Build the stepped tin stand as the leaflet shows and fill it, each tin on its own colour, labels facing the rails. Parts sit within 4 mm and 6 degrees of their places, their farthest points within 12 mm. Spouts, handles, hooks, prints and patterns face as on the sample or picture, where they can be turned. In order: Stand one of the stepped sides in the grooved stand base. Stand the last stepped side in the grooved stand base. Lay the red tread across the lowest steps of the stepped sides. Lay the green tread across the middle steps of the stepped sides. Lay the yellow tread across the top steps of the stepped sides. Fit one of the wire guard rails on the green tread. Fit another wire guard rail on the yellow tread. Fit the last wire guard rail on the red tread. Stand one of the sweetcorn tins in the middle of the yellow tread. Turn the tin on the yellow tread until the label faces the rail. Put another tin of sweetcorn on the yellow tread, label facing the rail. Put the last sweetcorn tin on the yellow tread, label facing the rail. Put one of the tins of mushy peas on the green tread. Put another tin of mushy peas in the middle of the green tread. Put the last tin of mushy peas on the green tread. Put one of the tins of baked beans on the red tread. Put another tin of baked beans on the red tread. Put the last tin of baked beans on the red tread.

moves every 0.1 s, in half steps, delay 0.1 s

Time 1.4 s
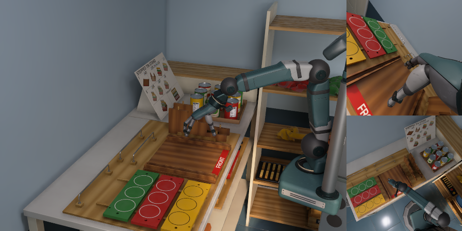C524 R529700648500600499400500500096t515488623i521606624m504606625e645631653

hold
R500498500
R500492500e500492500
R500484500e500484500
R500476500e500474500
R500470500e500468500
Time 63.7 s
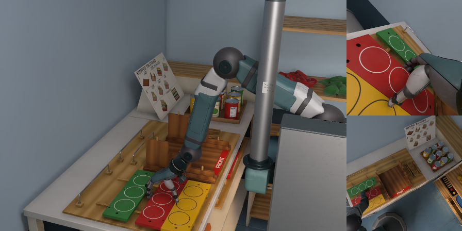C524 R490733579504600502405503532093t515488623i521598625m504596625e542596563

hold
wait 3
Rt501507502i500499500
Rt501517503i500493501m500496500
Rt501528504i500486502m500493500
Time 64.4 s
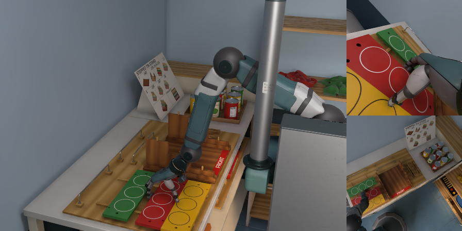C524 R490733579504600502405503532093t514488622i521595626m504595625e542596563

Rt502537503i499482501m500491500
hold
hold
Rt502534501m500493499
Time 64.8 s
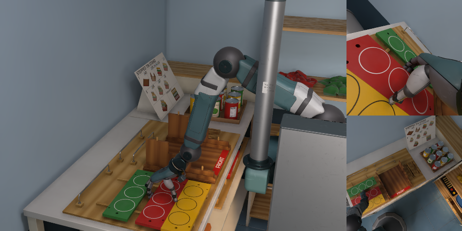C524 R489732579504600502405503532082t514494624i521591626m504592626e542595563

Ri500486500
Ri500486500m500493499
R505520498
R505508498
R505494498
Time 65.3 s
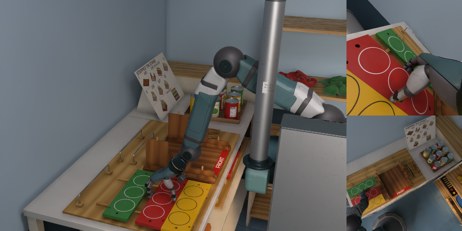C524 R489732579504600502405503532079t514497625i521591626m504591625e542595562

R505474498t502527499i500485500m501492500
R509454495502500505500t502520497i500484499m500491499
R521440487501500503500t502521493i500480495m500482498
R540444477500500500500t501518494i500482495m500482498
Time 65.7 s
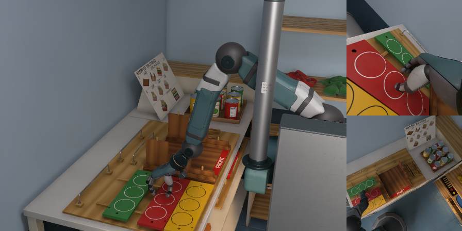C524 R490725579502600503405501532034t516528623i521574626m504581624e546587561

R545462475498500499500t499495502i500497501m500497501
R526484485t498490504i500503503m500499502
Rt499492504i500502503m500498502
Rt500500501i500497500
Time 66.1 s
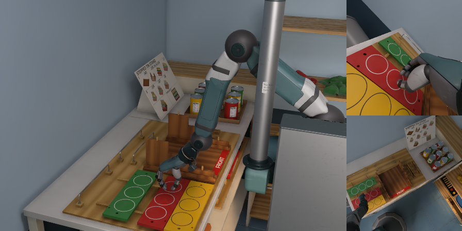C524 R497718575502600502405501532023t515530624i521566625m504571625e550581559

R500500500t500503501i500495500m500495500
Rt500504500i500494500m500495500
Rt500504500m500495500
Rt500505500i500494500m500495500
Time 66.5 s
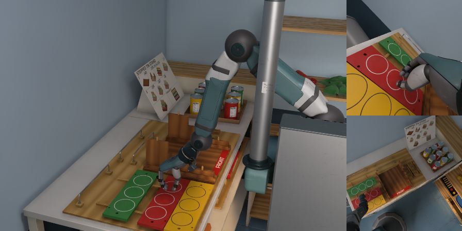C524 R497718575502600502405502532014t515533624i521560626m504564625e550581559

Rt500504500i500494500m500495500
Rt500504500i500494500m500495500
Rt500505500i500495500m500494500
R499502502t500494500i500504500m500504500
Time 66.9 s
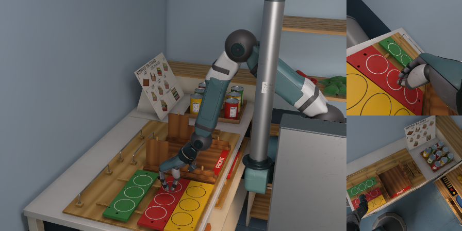C524 R497718575502600502405502532002t515538625i521553626m504558626e550581559

R492516508499502502500t500481500i500520500m500513499
R484530513501502503500t500471500i500533499m500526500
R481536514501502503500t500463500i500534500m500530501
R483532515500502504500t500466498i500535498m500532501
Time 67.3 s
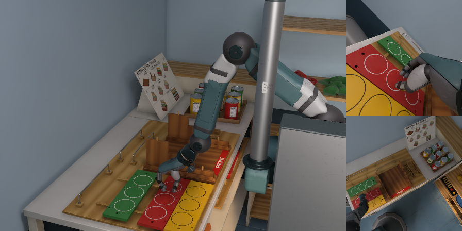C524 R495722577501600502406501533045t515517625i521577626m504576626e547586560

R490520509m500524500
Rt500489498m500515499
R500500500500500500500
Rm500502499
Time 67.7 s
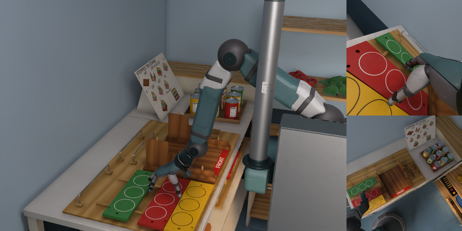C524 R493726578500600502406499534096t515488623i521606624m504605626e545589561

R500502500
R500516500
R503532499501498498500
R503534499
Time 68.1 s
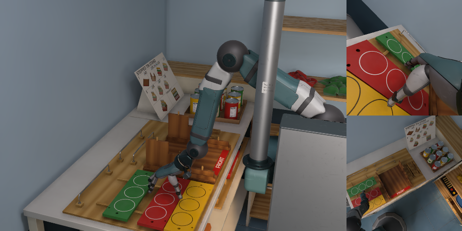C524 R493729578501600502406500534096t515488623i521606624m504606625e544592562

R500528500
R500522500
R503520499
hold
